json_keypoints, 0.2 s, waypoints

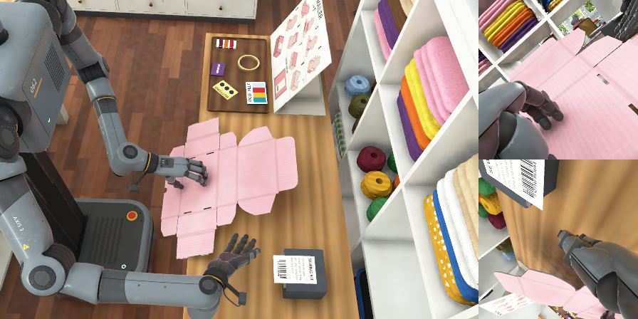R 611 -252 964, 26 88 40, 28 33 -90, 28, tips 57 103 74, 33 143 96, 6 153 101, -22 144 97. L 453 -40 838, 48 1 -88, -88 -1 -48, 67, tips 16 -5 124, 27 -89 125, 6 -89 124, -16 -89 121. Base. Camera 552 -704 1991, 4 55 -83, 100 1 5
{"right": {"points": [579.4, -356.8, 916.3, 604.3, -259.5, 986.2, 617.8, -243.6, 942.6], "thumb": [57.5, 102.9, 74.1], "index": [33.3, 142.7, 96.5], "middle": [5.6, 152.9, 101.4], "ring": [-21.9, 144.0, 96.6]}, "left": {"points": [395.8, -41.2, 942.9, 414.8, -39.9, 816.6, 491.6, -39.4, 858.5], "thumb": [16.0, -5.2, 123.8], "index": [27.4, -89.0, 124.7], "middle": [5.6, -89.3, 124.2], "ring": [-16.4, -89.1, 121.0]}, "base": [0.0, 0.0, 0.000]}

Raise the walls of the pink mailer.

{"right": {"points": [584.6, -336.7, 902.5, 608.1, -239.7, 973.4, 621.9, -223.2, 929.4], "thumb": [57.6, 102.9, 74.1], "index": [33.4, 142.2, 96.3], "middle": [5.6, 153.0, 101.3], "ring": [-22.1, 144.0, 96.6]}, "left": {"points": [400.5, -41.2, 933.4, 418.1, -39.4, 806.8, 495.7, -39.2, 848.2], "thumb": [18.9, -4.1, 123.8], "index": [27.2, -88.4, 125.1], "middle": [5.6, -89.0, 124.7], "ring": [-16.8, -88.8, 121.0]}, "base": [0.1, 0.0, 0.000]}
